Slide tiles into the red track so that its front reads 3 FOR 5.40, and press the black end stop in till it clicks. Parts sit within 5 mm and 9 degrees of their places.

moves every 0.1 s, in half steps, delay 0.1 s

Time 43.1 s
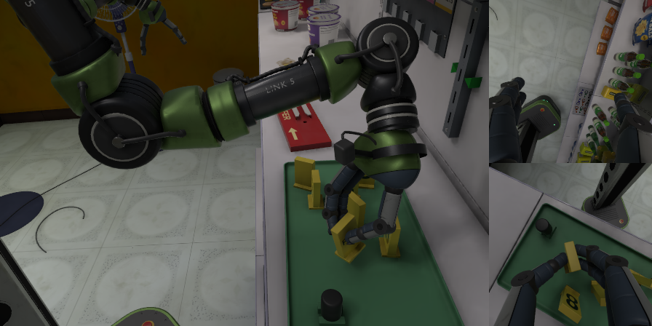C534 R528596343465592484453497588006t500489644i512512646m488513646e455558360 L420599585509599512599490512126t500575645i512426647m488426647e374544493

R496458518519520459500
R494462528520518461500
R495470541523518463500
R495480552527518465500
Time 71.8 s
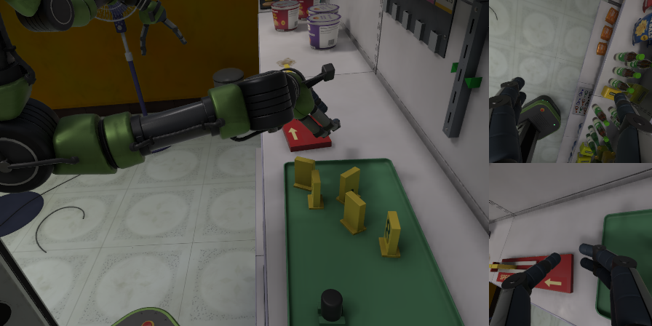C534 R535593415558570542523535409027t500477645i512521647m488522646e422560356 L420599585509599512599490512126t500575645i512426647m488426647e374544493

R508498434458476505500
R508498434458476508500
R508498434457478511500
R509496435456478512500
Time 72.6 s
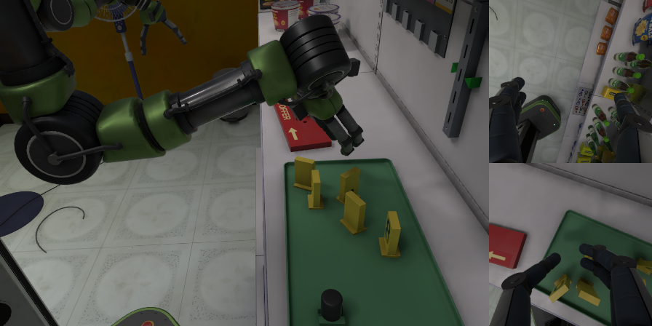C534 R537594392540590515545495411027t500477645i512521647m488522646e439560359 L420599585509599512599490512126t500575645i512426647m488426647e374544493

R509496441464488524500
R507496451472492520500
R503498466482496513500
hold
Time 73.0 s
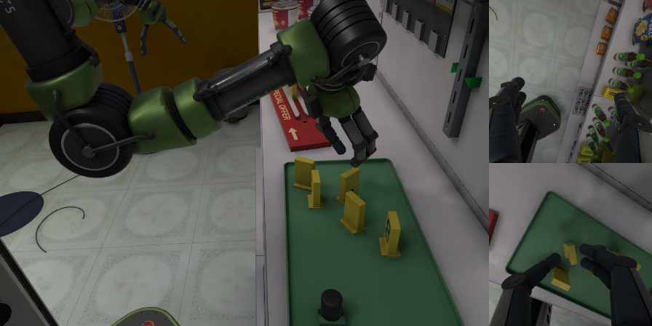C534 R539593384529596500551485415027t500477645i512521647m488522646e448559360 L420599585509599512599490512126t500575645i512426647m488426647e374544493

hold
hold
hold
hold
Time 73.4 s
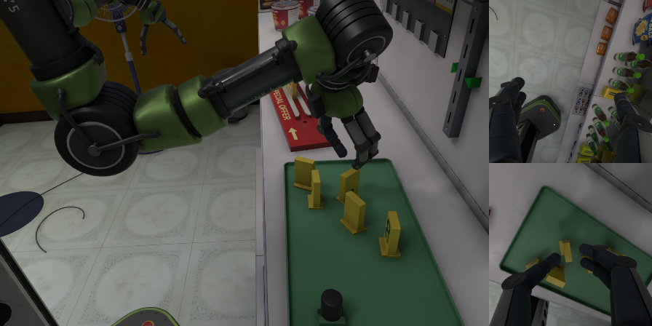C534 R538593383528596499551484416027t500477645i512521647m488522646e449559360 L420599585509599512599490512126t500575645i512426647m488426647e374544493

R500516500500498503500
R500532500
R500550497499496504500
R500556497t500504500i500495500m500496500
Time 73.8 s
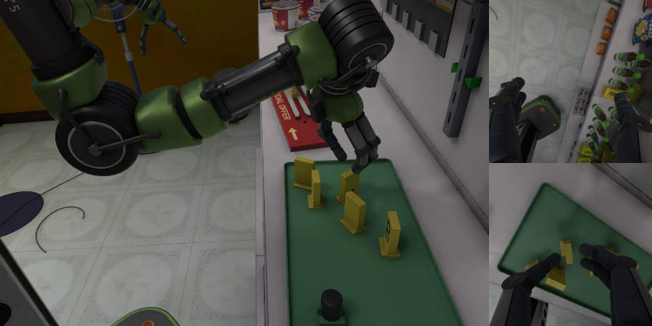C534 R539598383527596499553484416027t500477645i512521647m488522646e449559360 L420599585509599512599490512126t500575645i512426647m488426647e374544493

R500552497t500505500i500494500
R499542499t500505500m500496500
R499526499t500505500i500494500m500496500
Rt500505500i500494500m500496500
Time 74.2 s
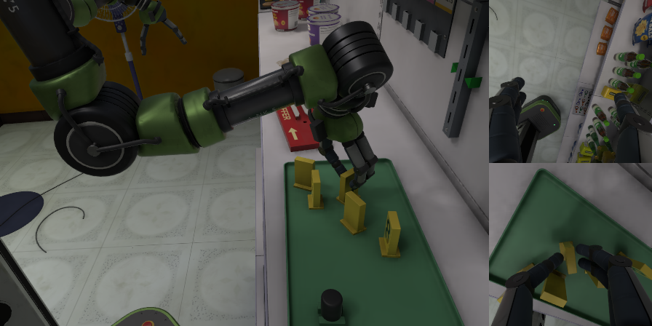C534 R539605383526597499553484417017t500482645i512515647m488517646e448559360 L420599585509599512599490512126t500575645i512426647m488426647e374544493

Rt500505500i500494500m500496500
Rt500505500i500494499m500496500
Rt500499500i500499499m500496500
Rt500499500m500495500
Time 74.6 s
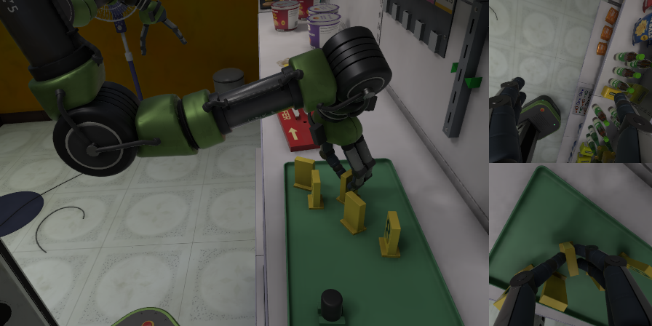C534 R539606383526597499553484417010t500485646i512512647m488514647e448559360 L420599585509599512599490512126t500575645i512426647m488426647e374544493

Rt500512495i500489496m500492497
Rt500525488i500481492m500485493
Rt500533480i500474487m500479488
Rt500531481m500478489
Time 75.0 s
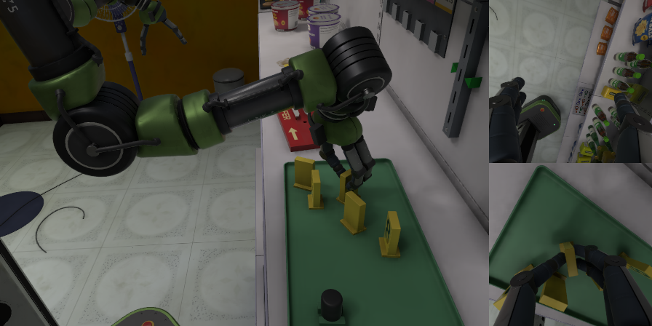C534 R539606383526597499553484417006t500488645i512511647m488512646e448559360 L420599585509599512599490512126t500575645i512426647m488426647e374544493

Rm500478489
Rt500529483
R499492499
R499478501503500497500
R500468506509504492500
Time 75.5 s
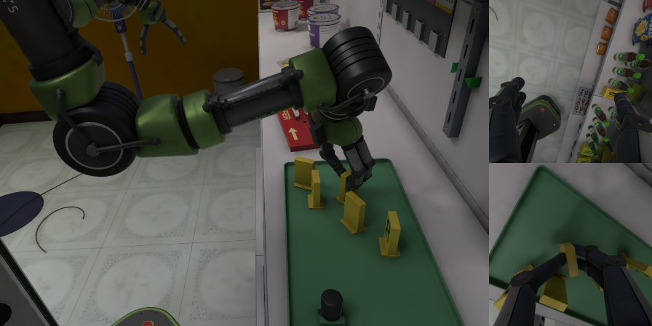C534 R539606383526597499553484417006t500488644i512511647m488512646e448559360 L420599585509599512599490512126t500575645i512426647m488426647e374544493

R500466511514508483500
R503470517521512476500
R504476524527516473500
R505482528531518472500
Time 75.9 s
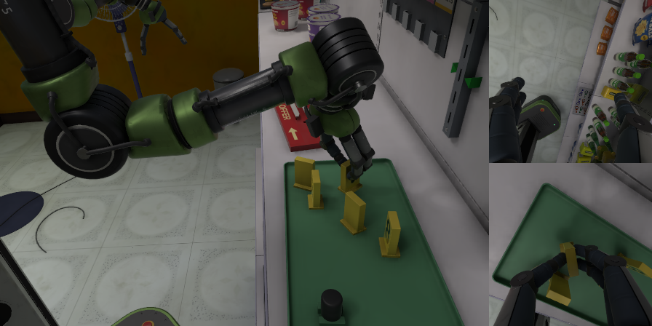C534 R539600385535593505548487413006t500488644i512511647m488512646e442560359 L420599585509599512599490512126t500575645i512426647m488426647e374544493

R510488533536520473500
R511492534536522476500
R511496534537524478500
R510496535537524481500
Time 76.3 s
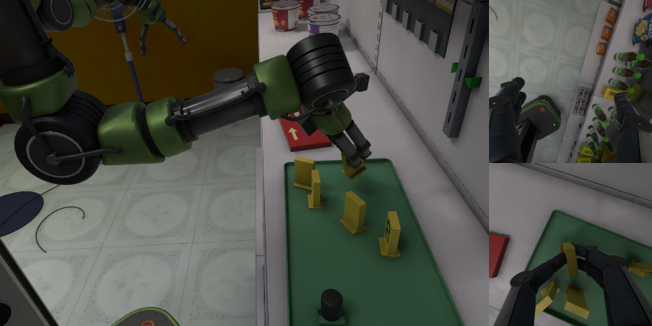C534 R541598392550585518536499407006t500488644i512511647m488512646e433561358 L420599585509599512599490512126t500575645i512426647m488426647e374544493

R510498535536526482500
R510498535535526485500
R508500537535528485500
R511498537537528486500
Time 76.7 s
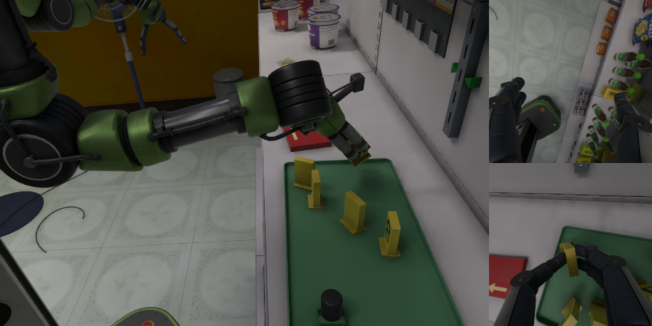C534 R544598398561575526522516404006t500488644i512511647m488512646e427560358 L420599585509599512599490512126t500575645i512426647m488426647e374544493

R511498537535530488500
R511498540535532490500
R511498540534532492500
R510498541534534495500
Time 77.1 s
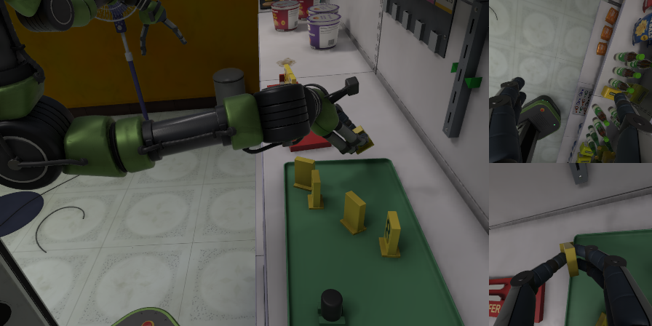C534 R546597406571564529505536407006t500488644i512511647m488512646e423560356 L420599585509599512599490512126t500575645i512426647m488426647e374544493

R510496541534534497500
R508498542533536499500
R507498544530536502500
R505498545528536506500t500528483i500474486m500477488
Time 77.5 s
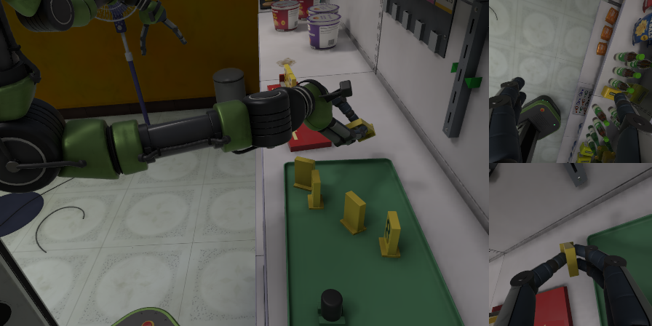C534 R548597413577558526489552415006t500488644i512511647m488512646e423560355 L420599585509599512599490512126t500575645i512426647m488426647e374544493

R504496547528536509500
R500496548528538512500
R497496548525538514500
R494496548521538519500
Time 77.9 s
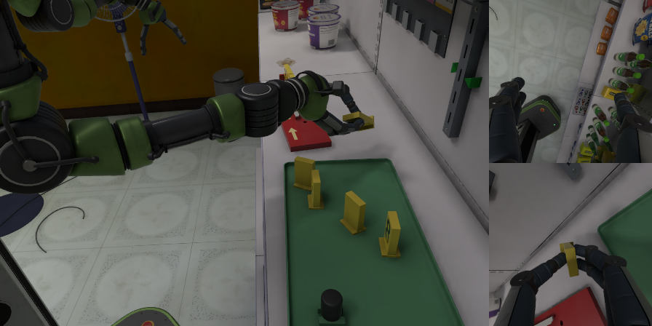C534 R549596421579559519469563429006t500488644i512511647m488512646e427560355 L420599585509599512599490512126t500575645i512426647m488426647e374544493

R493494547521538521500
R488496545520538526500
R485496545517536528500
R483496542514534531500
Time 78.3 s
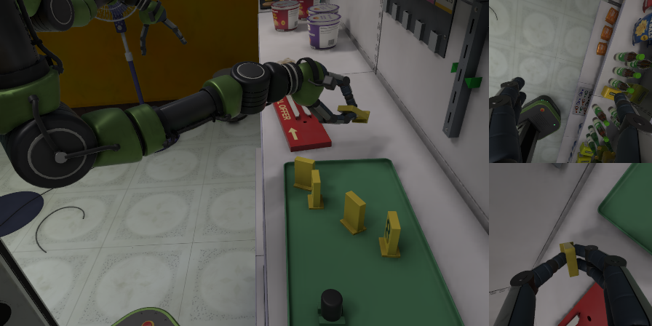C534 R547596429574567509447565446006t500488644i512511647m488512646e433561358 L420599585509599512599490512126t500575645i512426647m488426647e374544493

R480496539512534533500
R476496535511532534500
R473496535510532538500
R470496532508530540500
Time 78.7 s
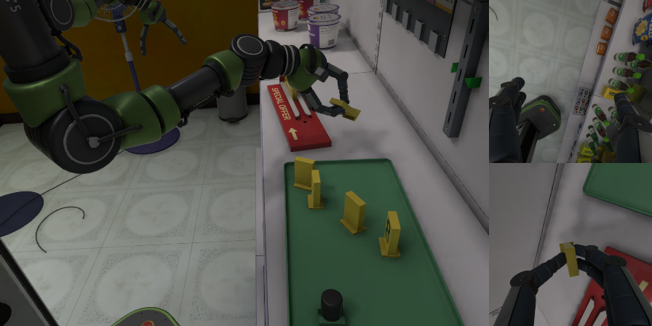C534 R544596436561579501427557463006t500488644i512511647m488512646e439560366 L420599585509599512599490512126t500575645i512426647m488426647e374544493

R470496532507528541500
R470496529504526541500
R471496528501524541500
R471496528498522544500
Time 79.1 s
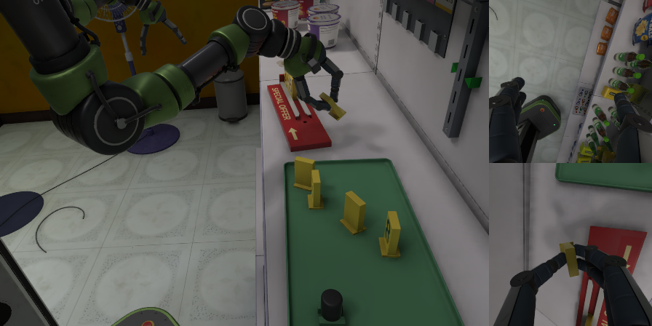C534 R538596442540591496410538478006t500488644i512511647m488512646e446558374 L420599585509599512599490512126t500575645i512426647m488426647e374544493

R473498527497520545500
R474500528494518545500
R476504527488516545500
R480508522485514545500
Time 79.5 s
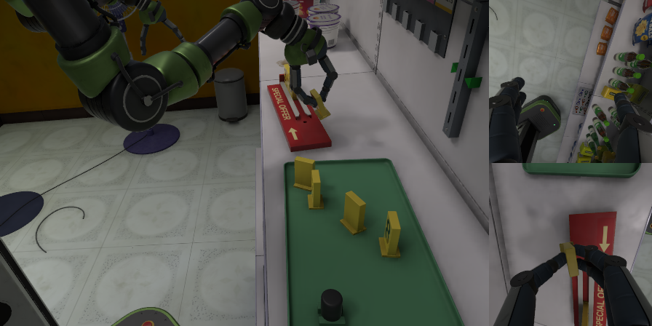C534 R533596446515598490402514488006t500488644i512511647m488512646e454554385 L420599585509599512599490512126t500575645i512426647m488426647e374544493

R483512517483514542500
R489516511484510535500
R491520508487506524500
R494518503493504515500
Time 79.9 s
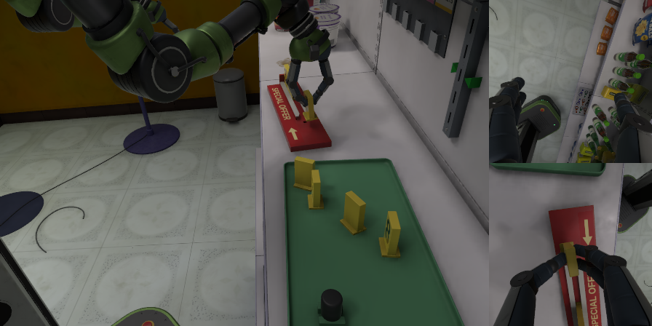C534 R530599450490597479401488496006t500488644i512511647m488512646e462548394 L420599586509599512599490512126t500575645i512426647m488426647e374544493

R497510500496502507500
hold
Rt500528484m500477487
hold
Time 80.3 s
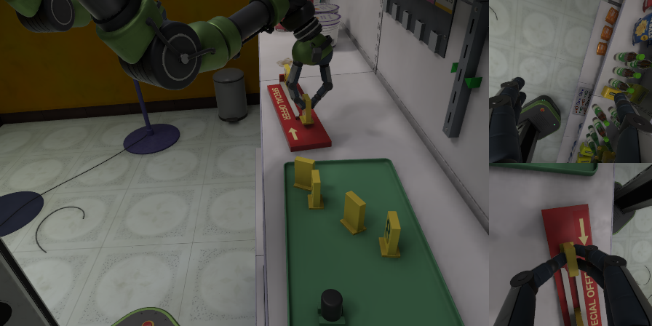C534 R529601450486596478401485497006t500488644i512511647m488512646e464547396 L420599585509599512599490512126t500575645i512426647m488426647e374544493

hold
R499508499501498501500
R499516501500498503500
R497518508
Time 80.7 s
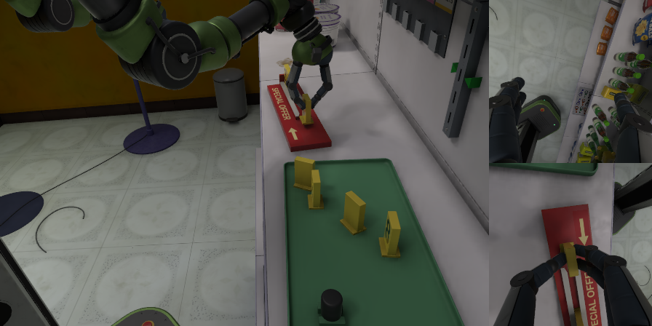C534 R529601450486596478401485496006t500488644i512511647m488511645e464547396 L420599585509599512599490512126t500575645i512426647m488426647e374544493

R498514516
R497508523
R497502525
R496500527
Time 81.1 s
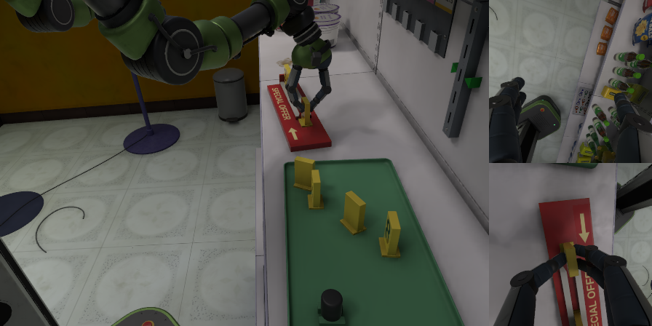C534 R529604454485596477401484496006t500488644i512511647m488511646e465545399 L420599585509599512599490512126t500575645i512426647m488426647e374544493

R496500527
R497500525
R497498523
R498498516
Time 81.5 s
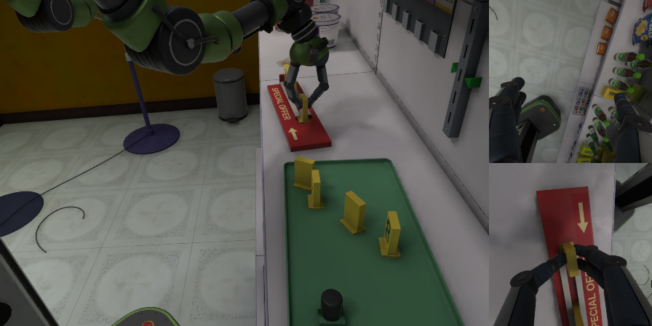C534 R528604458485596477401484496006t500488644i512511647m488511646e466543402 L420599585509599512599490512126t500575645i512426647m488426647e374544493

hold
hold
hold
hold
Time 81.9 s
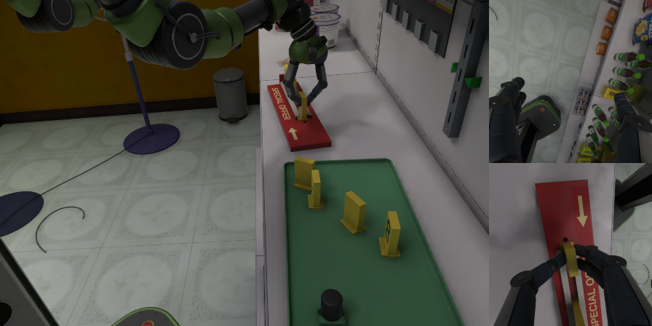C534 R528604460485596477401484496006t500488644i512511647m488511646e467542403 L420599586509599512599490512126t500575645i512426647m488426647e374544493

hold
hold
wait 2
R498500513
R495500532
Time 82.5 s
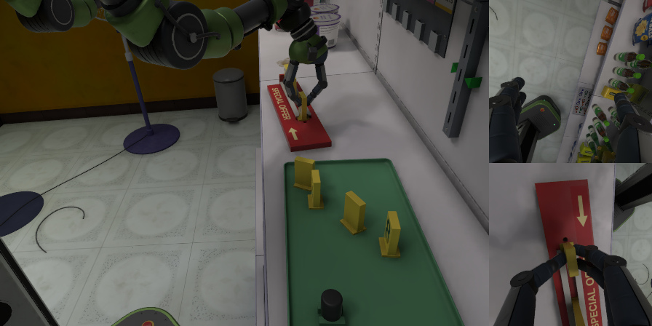C534 R528604461485596477401484496006t500488644i512511647m488511646e467542403 L420599585509599512599490512126t500575645i512426647m488426647e374544493

R494498562501498499500
R491498582
R492498586
R492498575
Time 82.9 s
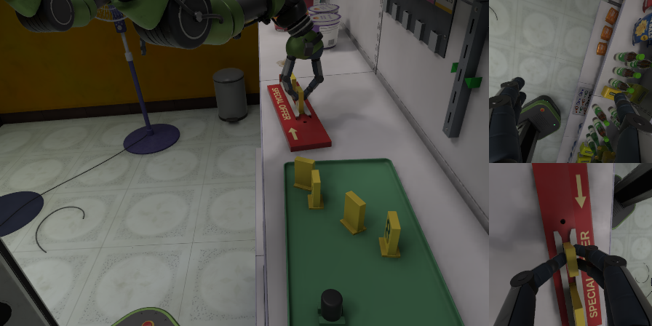C534 R527604473486596477401485495006t500488644i512511647m488511646e470533413 L420599585509599512599490512126t500575645i512426647m488426647e374544493

R492498555
R494498537t500521489i500479490m500482491
Rt500507497i500493497m500494497
R499498504t500499500i500501500m500501500
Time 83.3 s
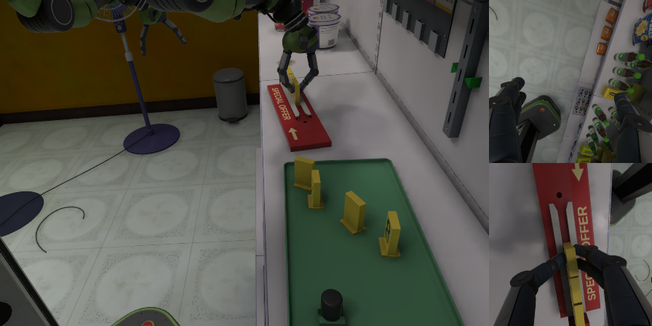C534 R526604481486596477401485495007t500487645i512511647m488512646e472524422 L420599586509599512599490512126t500575645i512426647m488426647e374544493

Rt500498500i500502500m500502500
Rt500497500i500503500m500503500
Rt500496500i500504500m500504500
Rt500492500i500510499m500508500
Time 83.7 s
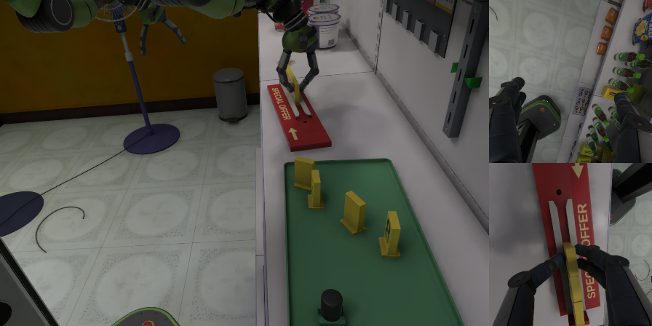C534 R526604481486596477401485495013t500484645i512514647m488515646e472523422 L420599585509599512599490512126t500575645i512426647m488426647e374544493

Rt500494501i500508500m500506501
Ri500505500
hold
Rt500499500
hold
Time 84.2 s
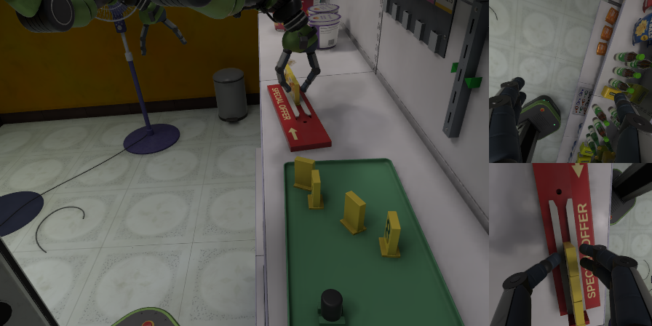C534 R526604481486596477401485495027t500477645i512521647m488521647e472523422 L420599585509599512599490512126t500575645i512426647m488426647e374544493

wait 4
R497496494
hold
hold
R497496494
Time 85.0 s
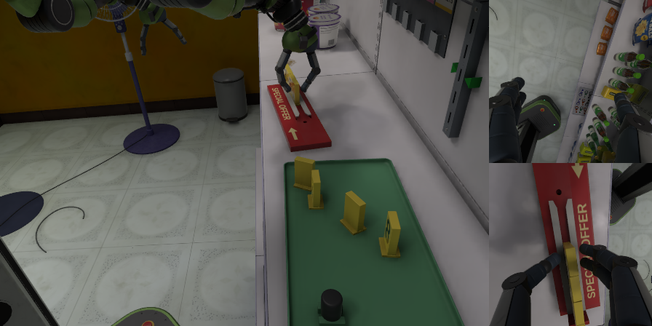C534 R526604481486596477401485495027t500477645i512521647m488521647e472524422 L420599585509599512599490512126t500575645i512426647m488426647e374544493

hold
hold
hold
R499482493
R499464490
